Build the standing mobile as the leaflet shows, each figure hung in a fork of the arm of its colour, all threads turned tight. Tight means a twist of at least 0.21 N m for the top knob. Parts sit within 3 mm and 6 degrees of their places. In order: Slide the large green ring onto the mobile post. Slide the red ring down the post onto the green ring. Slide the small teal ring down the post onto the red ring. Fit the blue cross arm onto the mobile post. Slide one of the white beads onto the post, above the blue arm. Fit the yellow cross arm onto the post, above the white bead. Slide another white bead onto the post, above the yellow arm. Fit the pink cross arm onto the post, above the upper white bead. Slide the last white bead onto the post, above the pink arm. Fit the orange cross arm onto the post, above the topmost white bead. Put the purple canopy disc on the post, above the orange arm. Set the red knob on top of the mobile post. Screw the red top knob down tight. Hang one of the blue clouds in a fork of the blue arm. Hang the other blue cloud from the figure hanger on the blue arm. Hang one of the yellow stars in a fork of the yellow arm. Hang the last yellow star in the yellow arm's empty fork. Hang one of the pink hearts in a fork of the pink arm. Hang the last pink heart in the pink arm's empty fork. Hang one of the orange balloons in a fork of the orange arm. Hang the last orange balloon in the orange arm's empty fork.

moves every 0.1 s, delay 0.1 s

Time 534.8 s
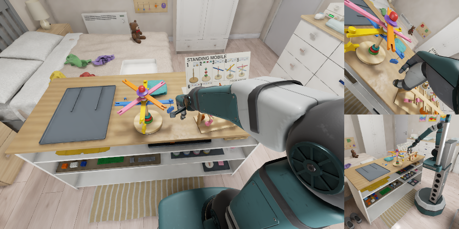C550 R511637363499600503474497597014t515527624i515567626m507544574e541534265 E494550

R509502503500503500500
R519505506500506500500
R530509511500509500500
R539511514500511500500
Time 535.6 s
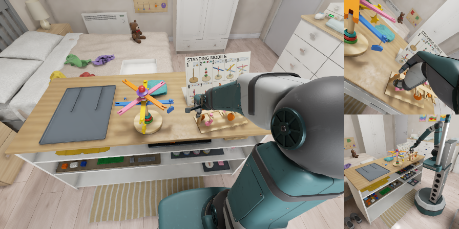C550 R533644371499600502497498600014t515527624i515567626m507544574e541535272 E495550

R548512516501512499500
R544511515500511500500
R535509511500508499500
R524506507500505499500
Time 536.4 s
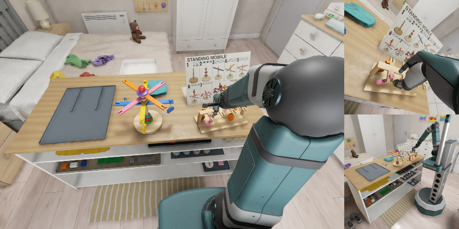C550 R555650379500600502515498599014t515527624i515567626m507544574e545537285 E494550

R497507503501499500500
R494514505
R494518504500499500500
R497515502
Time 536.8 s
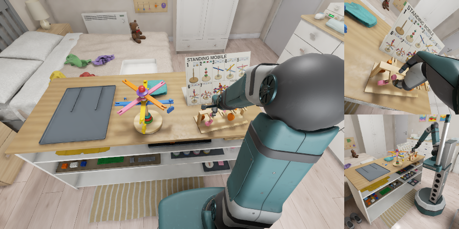C550 R554653380500600503514497599014t515527624i515567626m507544574e545538288 E494550

R498508501
R499503500
hold
Rt500505500i500493500
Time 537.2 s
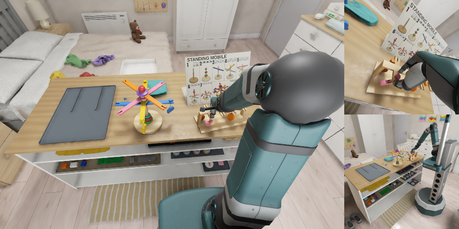C550 R553657380500600503513497599014t515527624i515567626m507544574e545539291 E495550

R500500500500500500500
Ri500493499
Rt500499500i501492500
Rt500499500i501494500
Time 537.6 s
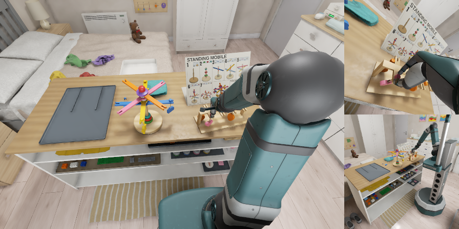C550 R553657380500600503513497599007t515530625i515560626m507544574e545539291 E495550

hold
Rt500506499i500497498m500500499
R500500500t500507498m500500497
Rt501509498i501496498
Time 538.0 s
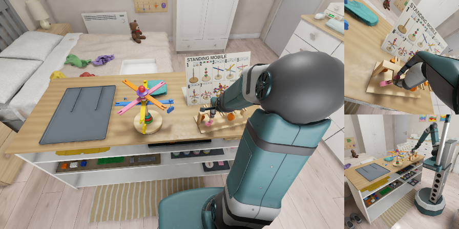C550 R553656380500600503513497599006t515530625i516557626m507544574e545539291 E494550

Rt501507499m500500497
Rt501506499i501495499m500500497
Rm500500497
hold
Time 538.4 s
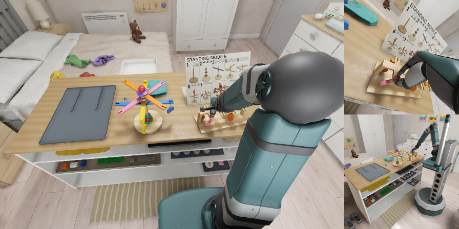C550 R553656380500600503513497599005t515531625i516557626m507544570e545539292 E494550

hold
R500497501
R500496501
R500496500
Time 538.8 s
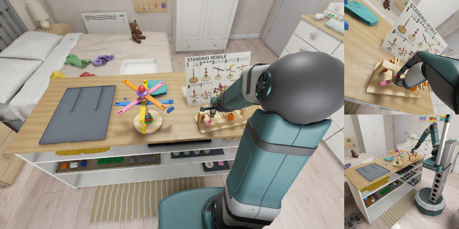C550 R553656380500600503513497599005t515531625i516557626m507544568e545539291 E494550

R501498497
R502498491
R504498485500501500500
R506492479500502500500
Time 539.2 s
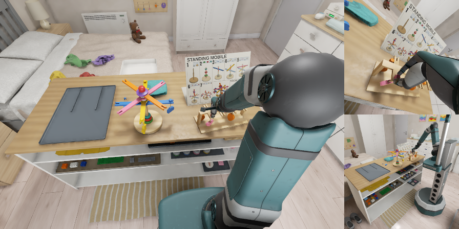C550 R554655378501600503514497599005t515531625i516557626m507544568e545538289 E494550

R505485475500502500500
R494475473500500500500
R480469474500496500500
R467465483499492500500
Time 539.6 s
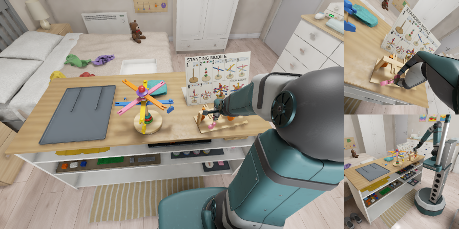C550 R553647368500600503515497599005t515531625i516557626m507544568e543535277 E494550

R460464495499489500500
R456463505499487500500
R453462511500487500500
R453462515500488501500
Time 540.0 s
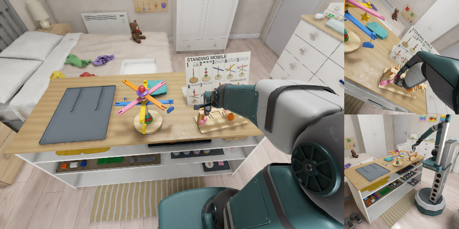C550 R538633366501600503499497600005t515531625i516557626m507544568e541534262 E494550

R453462518500489501500t502506499
R453462519499489501500
R453463519500489500500
R453463519500490500500
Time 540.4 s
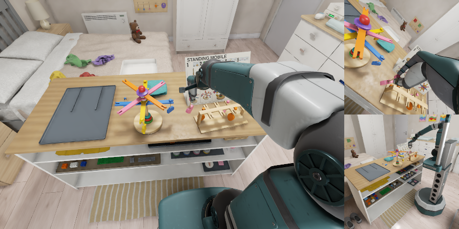C550 R520617373500600502484498599005t516531625i516557626m507544568e542534262 E494550

R452464518500490501500
R450466516500490501500
R449468511500490501500
R447472505500489501500
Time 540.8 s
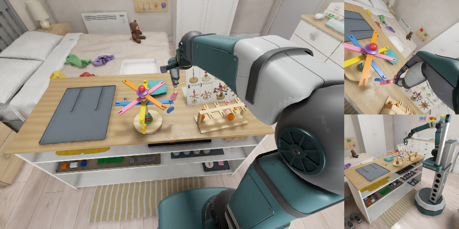C550 R501603380500600502470498595005t516531625i516557626m507544568e540535269 E494550

R445476498500488501500
R444485488500488501500
R444493478500487501500
R448503468500487501500
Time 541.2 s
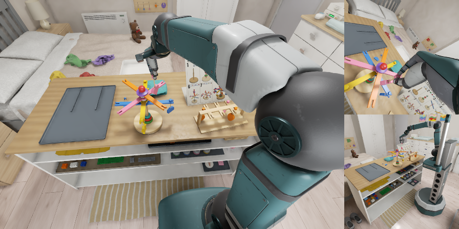C550 R480595379499600502455498589005t516531625i516557626m507544568e537535274 E495550

R454510462500487501500
R459516458500488501500
R462521455500488501500
R462525456500488500500
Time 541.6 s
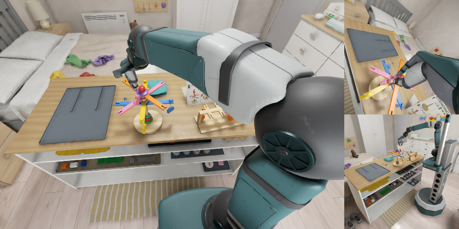C550 R462599364499600502440497580005t516531625i516557626m507544568e536535272 E494550

R462527459500488500500
R459530466500488500500
R456533475500490500500
R457535495499494501500
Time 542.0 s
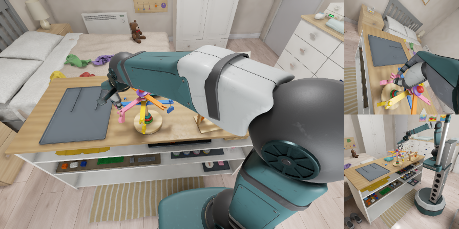C550 R447610350499600502427497568005t516531625i516557626m507544568e534535272 E494550

R460534515
R467532530500500501500
R476529535500502500500
R491522531500503500500
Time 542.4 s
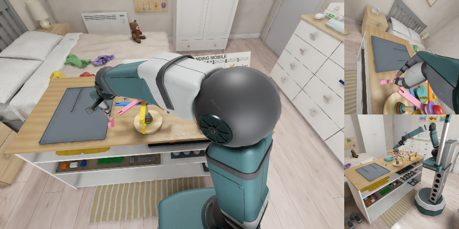C550 R432623356499600501425498566005t516531625i516557626m507544568e521539283 E495550

R504515522501504501500
R508507512
hold
hold
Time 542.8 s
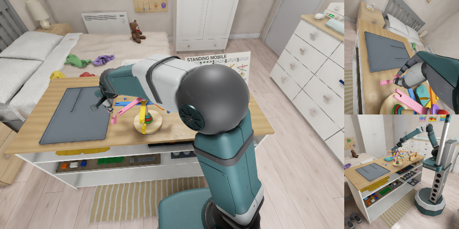C550 R432629364498600502427497569005t516531625i516557626m507544568e515542290 E494550

hold
R508499494
R515499489
R519498489500501500500t500506498
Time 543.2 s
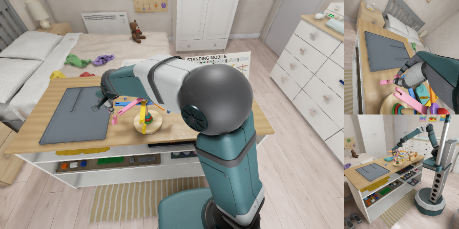C550 R434629362498600502428497569005t516531625i516557626m507544568e516542289 E495550

R518499493500502500500
R514500501499502500500
R511500506499503500500
R509500509
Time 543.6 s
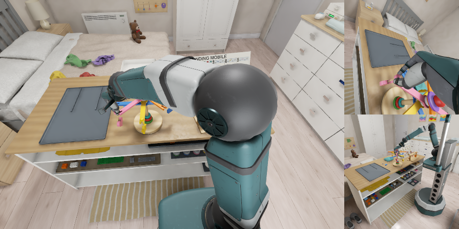C550 R440628361498600502429497571004t516531624i516558626m507544568e521539285 E494550

R507500509500502500500
R507500509500502500500
R506501508
R504502505500501500500
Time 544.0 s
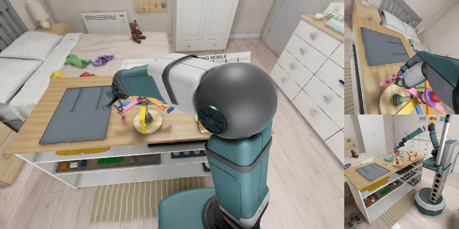C550 R443628364498600502432497573004t516531624i516558626m507544568e522540286 E495550

R502503502
R500503500
R500503500
hold
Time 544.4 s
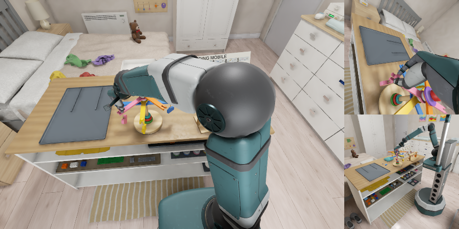C550 R444630365498600502432497574004t516531624i516558626m507544568e521540287 E494550

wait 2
Rt500503499i500498499
Rt499500500i500499500
Rt500498500i500502500
Rt500496500i500504500
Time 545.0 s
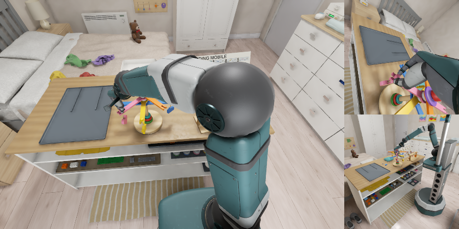C550 R444630365498600502432497574005t515531624i516558626m507544568e521540287 E495550

Rt500493500i499510499m500500502
Rt500495500i499508500
Rt500499500i499505500
Rm499500502
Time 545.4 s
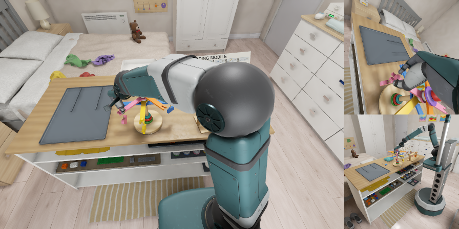C550 R444630365498600502432497574015t515525624i515566625m507544570e521540287 E495550

Rt500502500m499500502
Rm500500502
Rm500500502
Rm500500502
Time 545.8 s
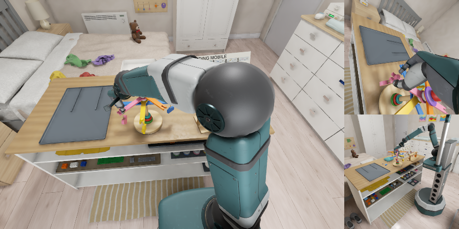C550 R444630365498600502432497574014t515527624i515567626m506544572e521540287 E494550

hold
R500494500
R500484500m500500501
R505477501500501500500
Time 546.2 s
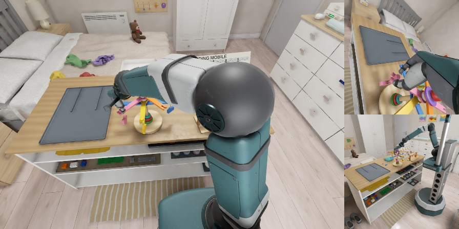C550 R444629365498600502432497573014t515527624i515567626m506544573e521540287 E494550

R514477503500502500500
R527481507500505500500
R541485511500508500500
R551489513500510500500
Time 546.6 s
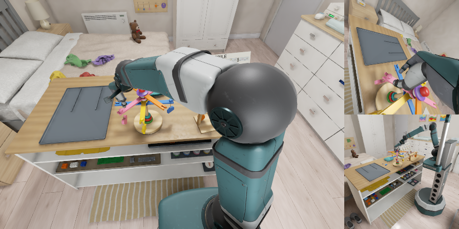C550 R449620366498600502435497576014t515527624i515567626m506544574e526538283 E495550

R555492515500511500500
R556496516500512499500
R557500516500512499500
R557504516500512499500
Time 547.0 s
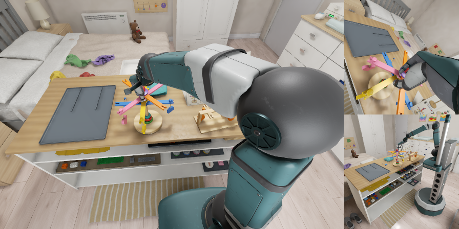C550 R469617372498600502447497585014t515527624i515567626m506544574e534536277 E494550

R557506517500513500500
R557509517500513500500
R557511517500513499500
R557513516500513499500
